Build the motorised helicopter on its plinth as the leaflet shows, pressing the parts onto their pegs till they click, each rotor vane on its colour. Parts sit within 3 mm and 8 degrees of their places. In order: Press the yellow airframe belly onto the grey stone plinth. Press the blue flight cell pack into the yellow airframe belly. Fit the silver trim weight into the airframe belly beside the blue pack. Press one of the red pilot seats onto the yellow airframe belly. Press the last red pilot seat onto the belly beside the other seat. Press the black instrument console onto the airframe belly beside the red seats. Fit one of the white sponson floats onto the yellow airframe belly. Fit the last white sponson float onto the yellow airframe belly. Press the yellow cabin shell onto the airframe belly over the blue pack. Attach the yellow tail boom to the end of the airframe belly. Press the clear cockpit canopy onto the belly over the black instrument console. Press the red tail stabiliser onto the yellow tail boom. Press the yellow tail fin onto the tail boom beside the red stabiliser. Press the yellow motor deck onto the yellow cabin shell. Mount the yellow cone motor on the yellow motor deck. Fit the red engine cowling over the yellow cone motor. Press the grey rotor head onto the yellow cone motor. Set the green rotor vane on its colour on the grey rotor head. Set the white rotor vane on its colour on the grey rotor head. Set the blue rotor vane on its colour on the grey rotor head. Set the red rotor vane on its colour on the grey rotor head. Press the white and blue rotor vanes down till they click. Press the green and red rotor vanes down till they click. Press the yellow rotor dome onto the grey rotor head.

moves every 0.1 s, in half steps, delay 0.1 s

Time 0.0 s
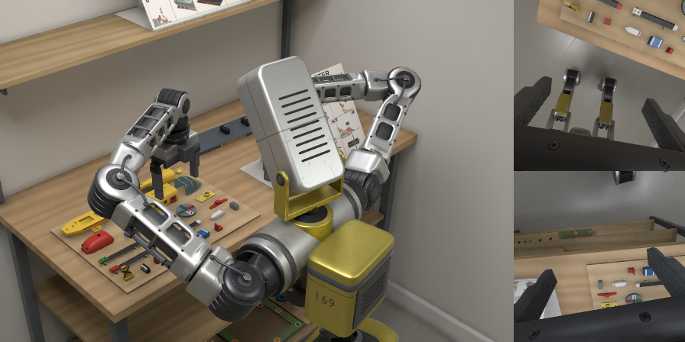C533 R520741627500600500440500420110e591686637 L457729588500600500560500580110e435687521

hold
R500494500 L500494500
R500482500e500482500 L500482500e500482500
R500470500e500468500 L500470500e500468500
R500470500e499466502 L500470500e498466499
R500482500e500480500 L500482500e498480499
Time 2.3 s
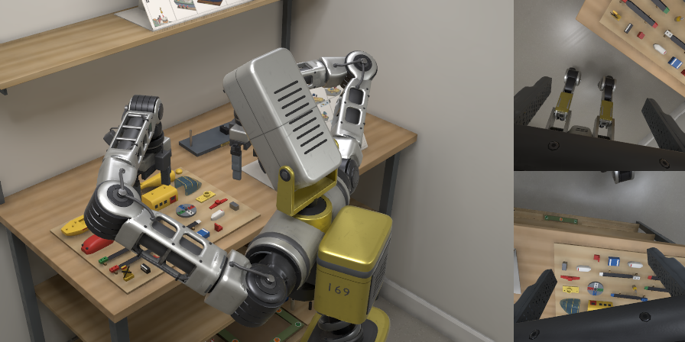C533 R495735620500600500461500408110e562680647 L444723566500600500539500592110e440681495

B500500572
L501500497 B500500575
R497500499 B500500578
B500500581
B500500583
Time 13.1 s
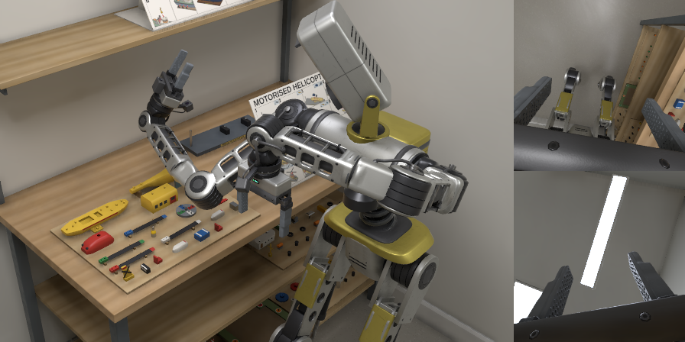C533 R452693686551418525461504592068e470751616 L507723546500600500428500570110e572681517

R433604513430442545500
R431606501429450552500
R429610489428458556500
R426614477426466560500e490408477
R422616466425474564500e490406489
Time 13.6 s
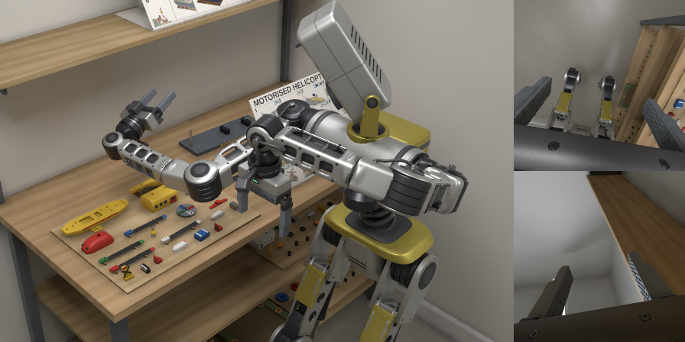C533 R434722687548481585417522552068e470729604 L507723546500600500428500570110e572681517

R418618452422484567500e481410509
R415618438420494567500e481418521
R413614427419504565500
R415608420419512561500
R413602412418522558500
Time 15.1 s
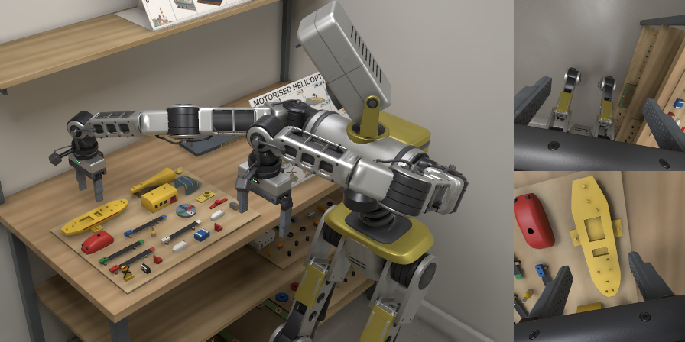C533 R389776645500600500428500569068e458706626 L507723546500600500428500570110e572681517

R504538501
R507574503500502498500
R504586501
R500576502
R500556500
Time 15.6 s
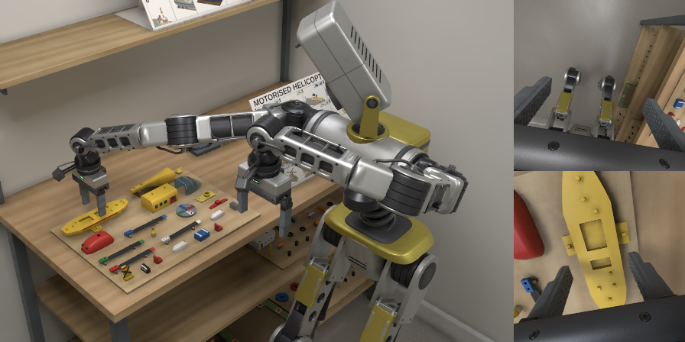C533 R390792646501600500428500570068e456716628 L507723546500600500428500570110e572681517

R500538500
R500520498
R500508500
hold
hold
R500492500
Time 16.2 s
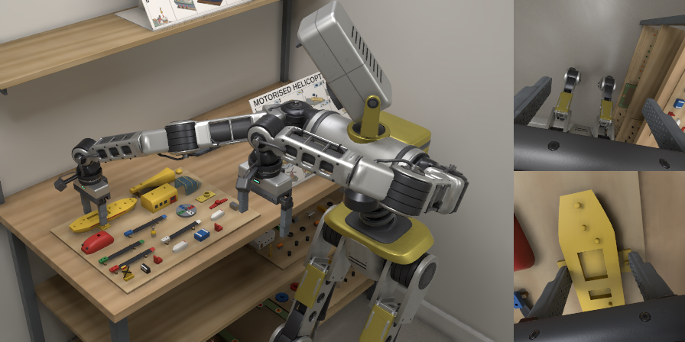C533 R390796646501600500428501570068e456719629 L507723546500600500428500570110e572681517

R500478500
R498466500500500502500
R500464500
R500478500
hold
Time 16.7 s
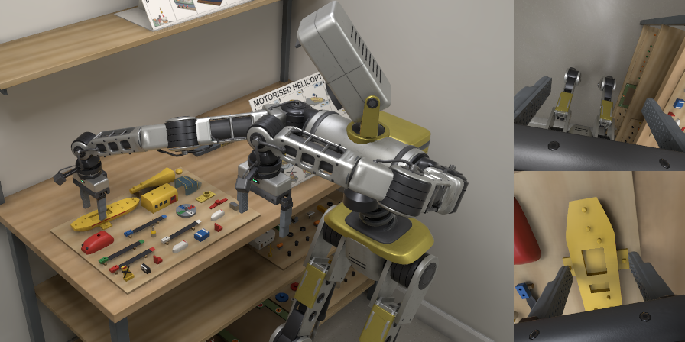C533 R390790646500600500428500570068e457714627 L507723546500600500428500569110e572681517

hold
R513498508500504500500
R527496516500510500500
R529498518500512500500
R525502516500510500500
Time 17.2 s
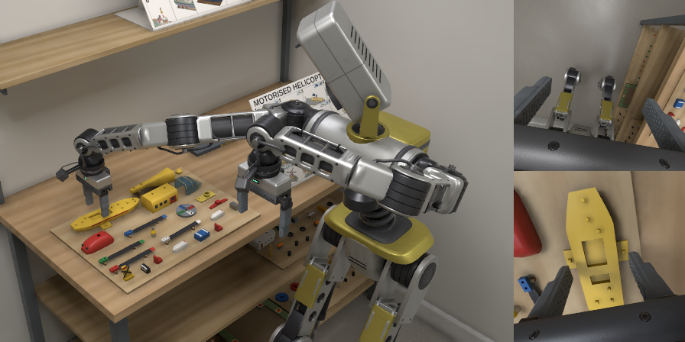C533 R393789647500600500431500572068e457712625 L507723546500600500428500570110e572681517

R516502510
hold
hold
hold
hold
R500520500
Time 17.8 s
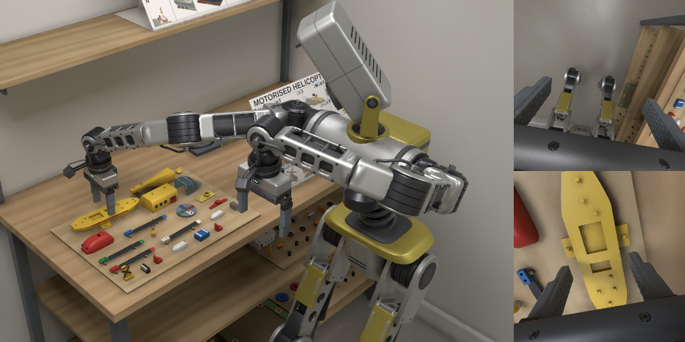C533 R396790649500600500434500575068e458710623 L507723546500600500428500570110e572681517

R502538500
R502538500
R500526500
hold
R500504500
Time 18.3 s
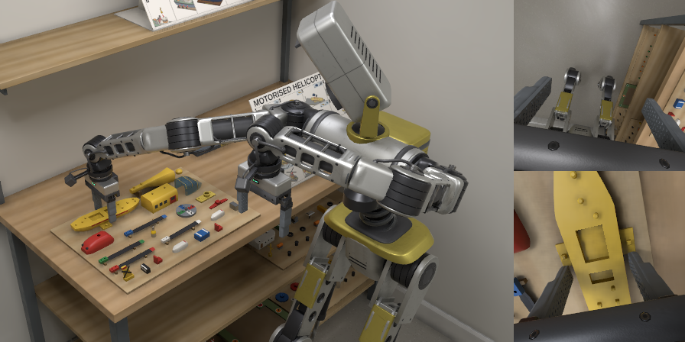C533 R396796649500600500434500575068e458714623 L507723546500600500428500570110e572681517

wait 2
R500500500
R500500500500500500460
R500500500500500500460
R500500500500500500460
R500500500500500500490
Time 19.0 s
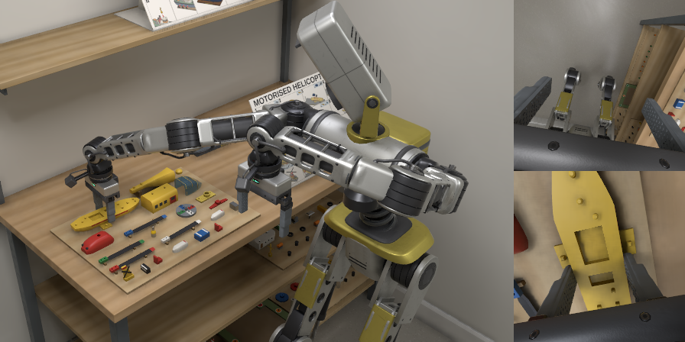C533 R396797649500600500434500575055e458714623 L507723546500600500428500570110e572681517

R500498500500500500490
R500490500500500500490
R500480500
R500466500
R500454500
R500444500
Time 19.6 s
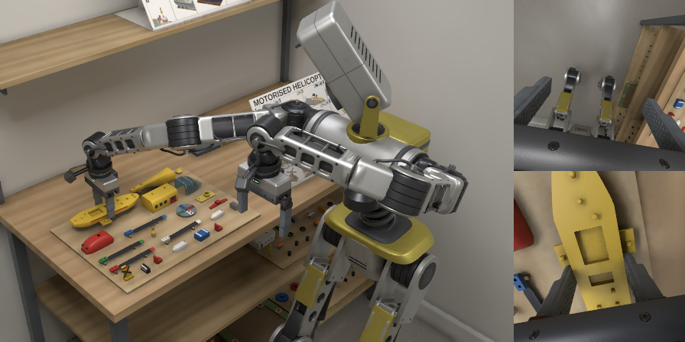C533 R396792650500600500434500575055e458712623 L507723546500600500428500570110e572681517

R503440504
R509448517500502500500e506458501
R518460536
R529474558500502500500
R540484577500504500500
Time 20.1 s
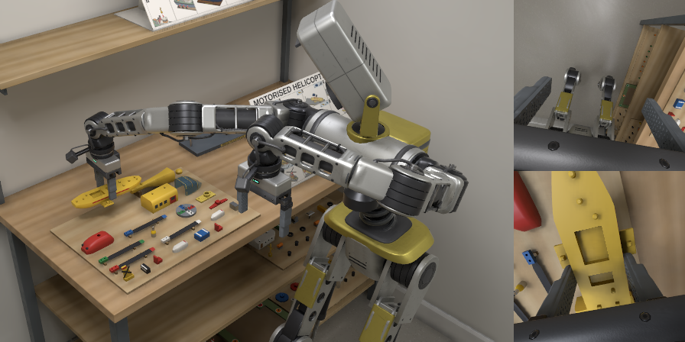C533 R399779655500600500435500576055e460702623 L507723546500600500428500570110e572681516

R551488595500506500500
R558488610
R561490616502506498500
R561490616502506498500
R561488616500506500500
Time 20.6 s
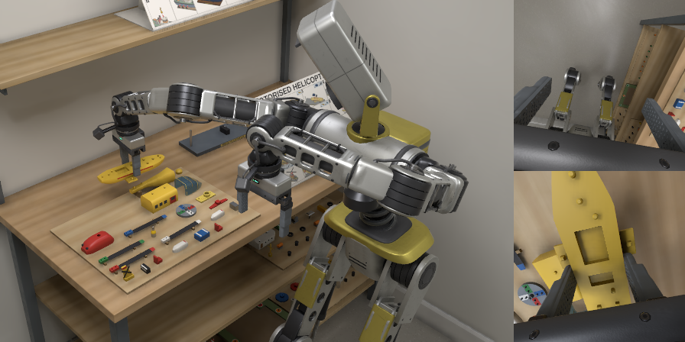C533 R415776685500600500439500579055e458694634 L507723546500600500428500570110e572681516

R561488618500506500500
R561490618500506500500
R561490616502506500500
R561492616502506500500
R561496616500504500500
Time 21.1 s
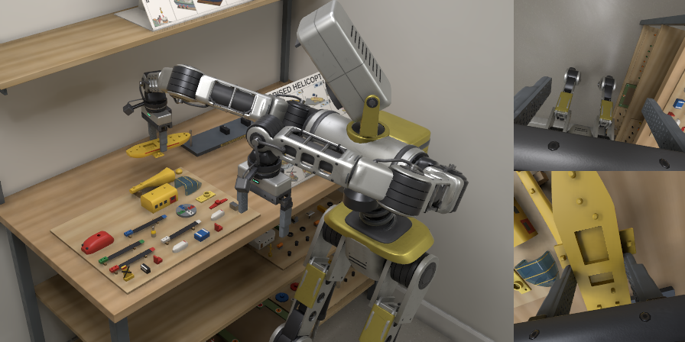C533 R429774713500600500443500582055e458691650 L507723546500600500428500570110e572681516

R563500616500506500500
R561500614
R552498599502504500500
R543500580500504500500
R529508558500504500500
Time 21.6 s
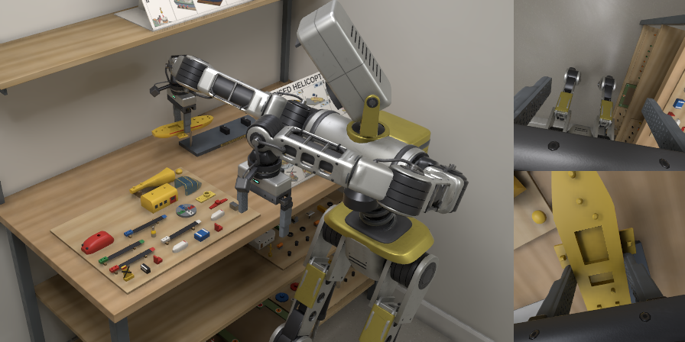C533 R446774744500600499446501584055e462697677 L507723546500600500428500570110e572681516

R521516541
R509512521
hold
R500498500
hold
hold
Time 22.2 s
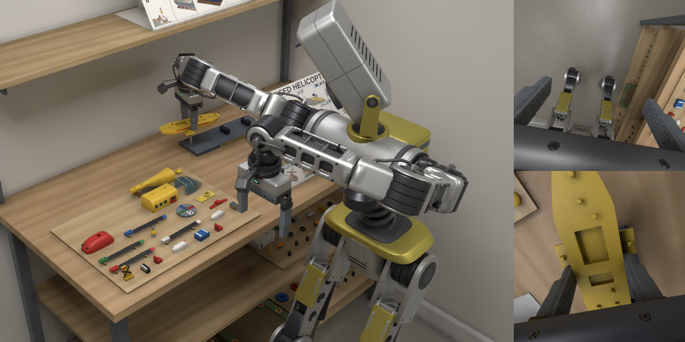C533 R449776749500600500447500585055e463700682 L507723546500600500428500569110e572681516

B494500500
B484500500
B472500499
B461500499
B452500499
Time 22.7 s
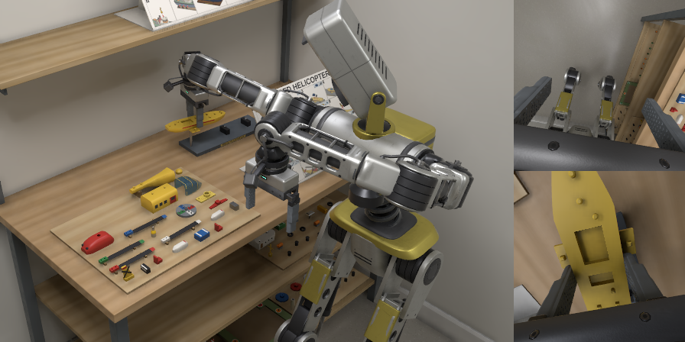C533 R454776755500600500447500585055e468700687 L512723552500600500428500570110e576681521

B444500499
B438500498
B434500498
B433500498
B434500499
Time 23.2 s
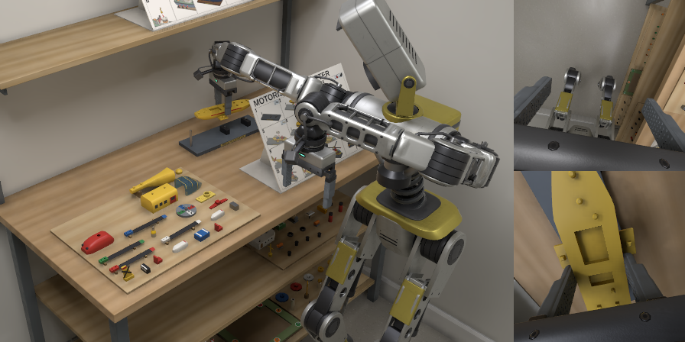C533 R480776782500600500448501585055e494700714 L537723578500600500429500570110e601681548

B437500499
B441500498
B448500498
B457500499
R498498498502500500500 B467500500
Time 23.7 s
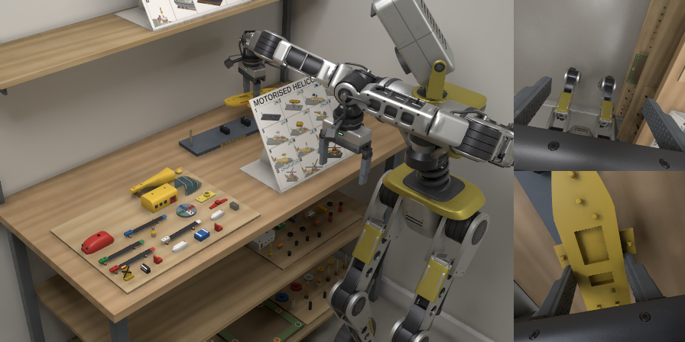C533 R500776802500600499448501586055e512700733 L556723599500600500429500570110e619681566

B477500500
B489500500
R500498498 B498500507
B501500522
R497498496 B500500540
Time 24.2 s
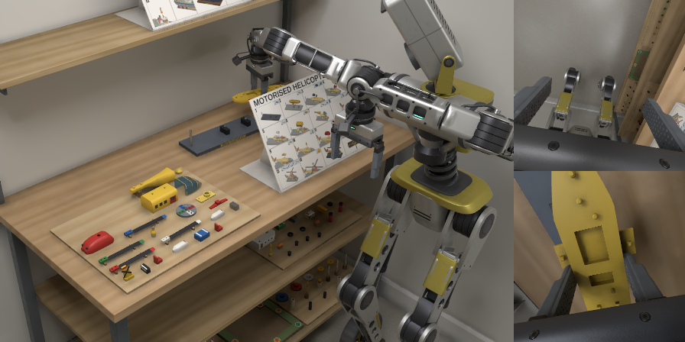C533 R504777806500600500447500585055e519700740 L563723603500600500428500569110e627681573

L504500499 B499500551
R500498498 B500500552
L500500498 B500500541
B500500522
hold
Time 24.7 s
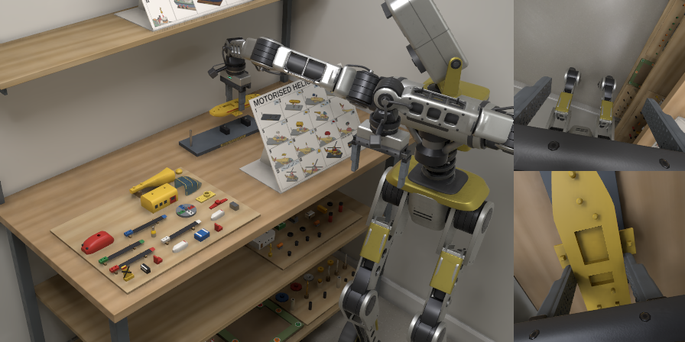C533 R484776783500600501434500575055e510699720 L575723592500600500418500557110e643681573

R502500504 L500500504
L498500502
hold
hold
R502528500
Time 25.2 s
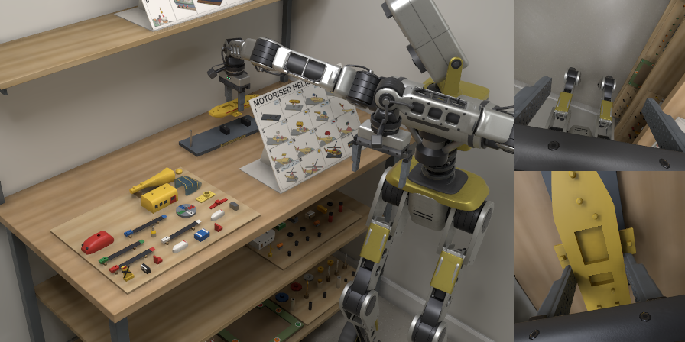C533 R484777783500600500434500575055e510700719 L575723593500600500418500557110e644681574

R504554502
R504554502
R500534502
R500514500
hold
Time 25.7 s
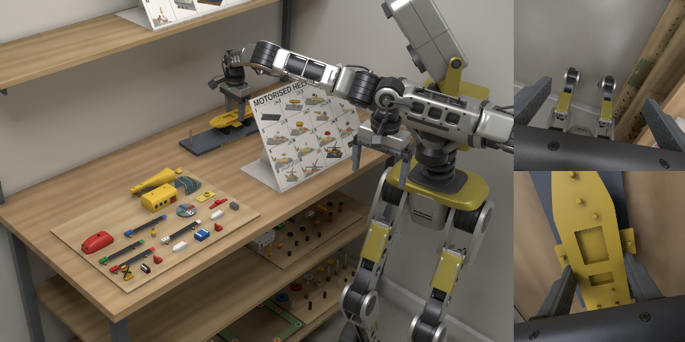C533 R485787783500600500434500575055e510703722 L575723593500600500418500557110e644681574

hold
R500492498
R500488498
R500490494
R500496492502500500500
R500504494
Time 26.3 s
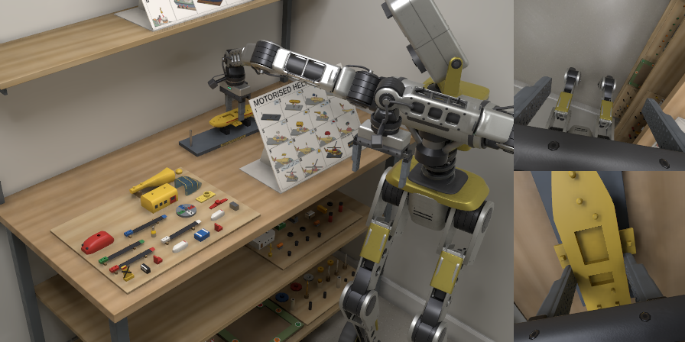C533 R485786783500600500434500575055e510702720 L575723593500600500418500557110e644681574

R500508498
hold
R500502500
hold
hold
hold
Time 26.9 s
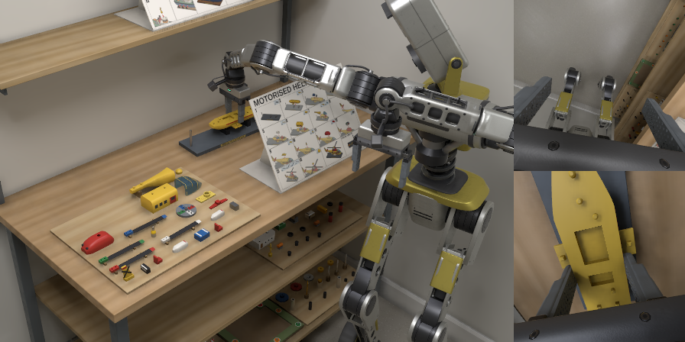C533 R485787782500600501434499575055e510702720 L575723593500600500418500557110e644681574

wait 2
R502500502
R502504502
R502508502
R500510500
R500510500
R500510500
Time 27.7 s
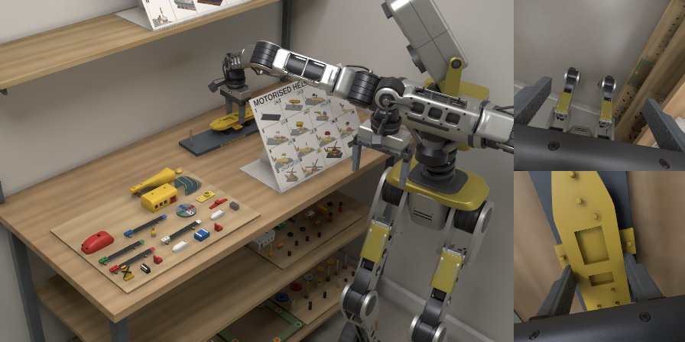C533 R485789782500600501434499575055e510703722 L575723593500600500418500557110e644681574

R500510500
R500514500
R500518500
R500524500
R500528500
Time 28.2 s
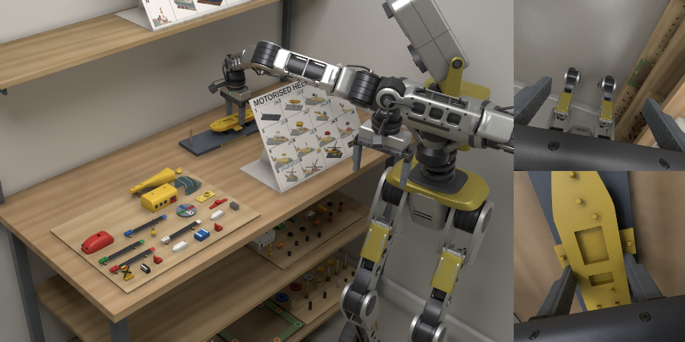C533 R485790782500600501434499575055e510704722 L576723592500600500418500557110e644681574

R498502500
hold
hold
hold
hold
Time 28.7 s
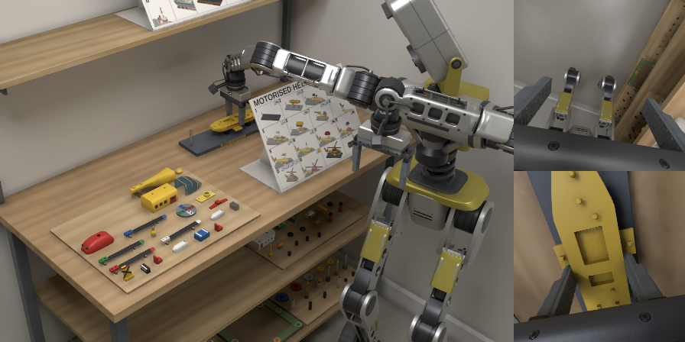C533 R485790782500600501434499575055e510704722 L575723593500600500418500557110e644681574

hold
R500500500
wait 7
R500498500500500500510
R500500500500500500507
hold
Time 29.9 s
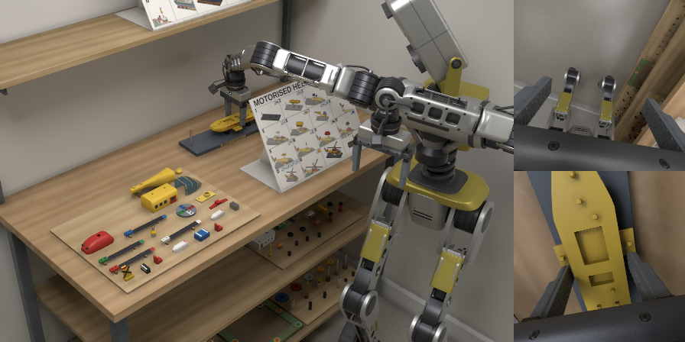C533 R485790782500600501434499575064e510703722 L575723593500600500418500557110e644681574

R500498500
R500490500
R500478500
R500470498
R496464488
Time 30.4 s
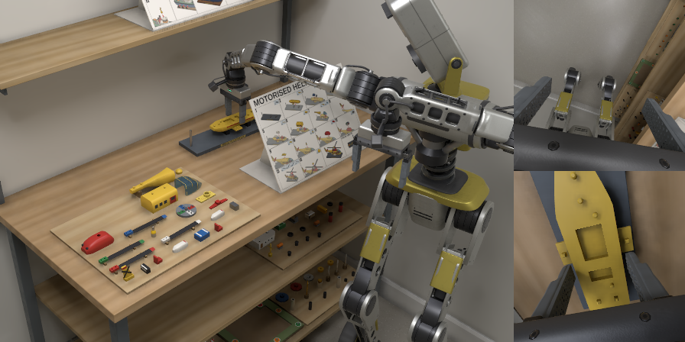C533 R485786782500600501434499575062e510702720 L575723593500600500418500557110e644681574

R486460470
R476468448500498502500
R469486426
R463498406500498500500
R457502388500496498500
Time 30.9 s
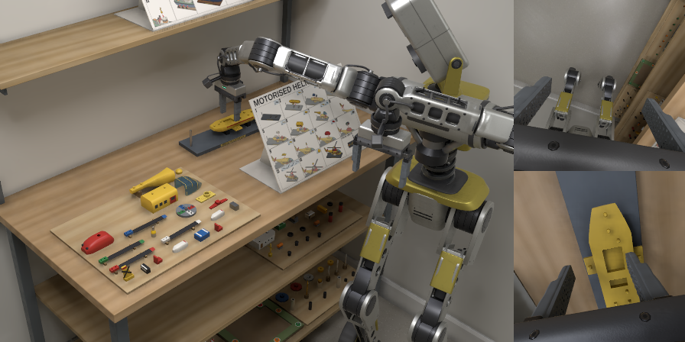C533 R480780769499600501433498574062e509696711 L575723593500600500418500557110e644681574

R457500376
R459500372498496500500
R463502372
R467504372500498500500
R471506372500496500500
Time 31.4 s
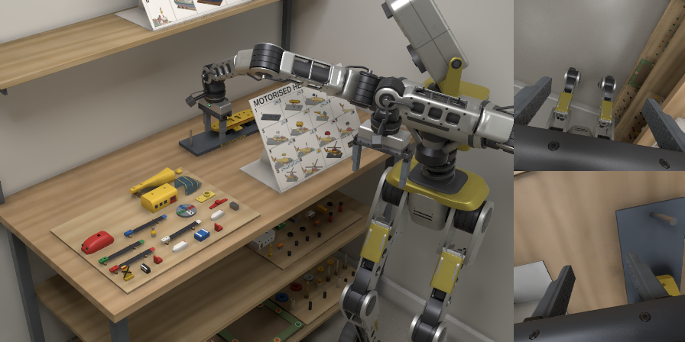C533 R469780736499600501431499572062e509691689 L575723593500600500418500557110e644681574

R473506372
R479506372498498500500
R481506370498496500500
R485508370
R489506368500496498500
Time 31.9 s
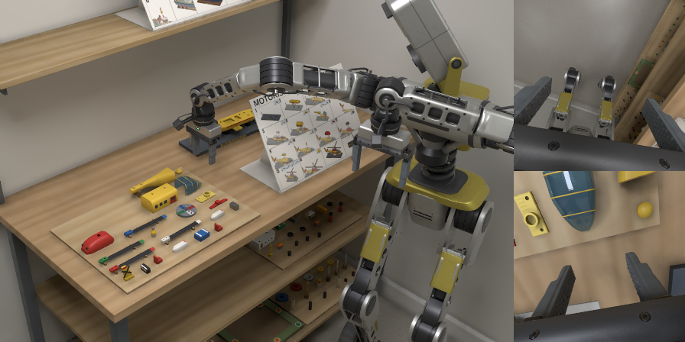C533 R463782702499600501429499570062e515692668 L575723593500600500418500557110e644681574

R493506368
R497506370500496500500
R501506368
R505506366498496500500
R509508366
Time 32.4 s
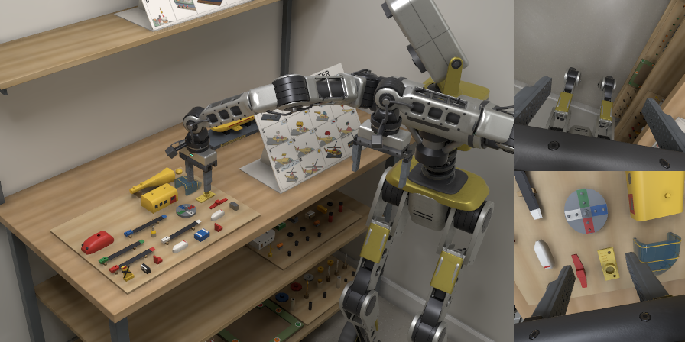C533 R462784663500600501426499568062e526698648 L575723593500600500418500557110e644681574

R513510368498498500500
R515510380498498500500
R515510398500496500500
R511516422
R508524444
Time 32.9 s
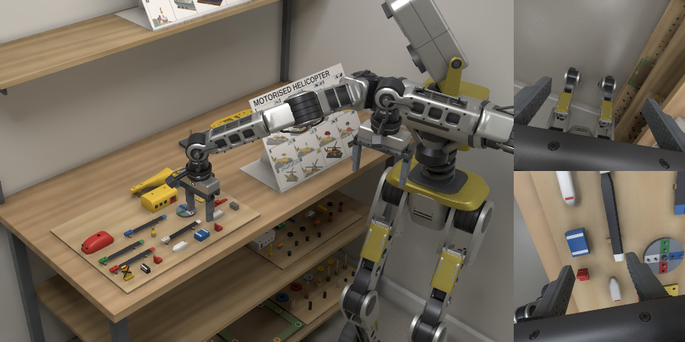C533 R466786635500600501425500566062e532704641 L575723593500600500418500557110e644681574

R506522466
hold
R500502498
hold
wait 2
R500508502498500500474
